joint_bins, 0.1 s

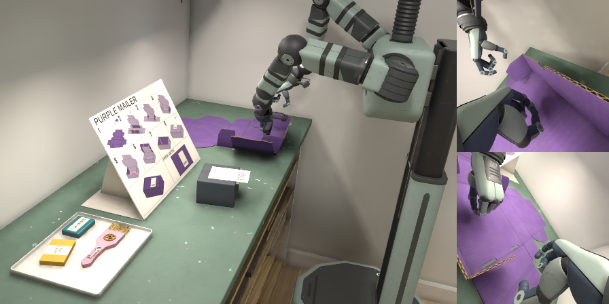R joints 129 8 -29 125 -40 25 -39, 443 -290 85, 0 1 -100, 98 21 0, 30, tips 13 10 91, 13 69 91, 5 37 63, -8 34 55. L joints 103 -7 33 81 -6 -15 -76, 449 -109 19, -1 0 -100, 1 100 0, 0, tips 14 -33 90, 17 -43 91, 5 -37 57, -9 -35 50. Torso joints 742. Base. Camera 234 1548 699, 19 -89 -41, -97 -24 7

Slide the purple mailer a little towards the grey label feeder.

129 129 127 131 127 129 125 95 128 128 128 128 128 128 128 128 128 128 128 128 130 128 128 131 128 130 128 0 128 128 128 128 128 128 128 128 128 128 128 128 128 130 128 128
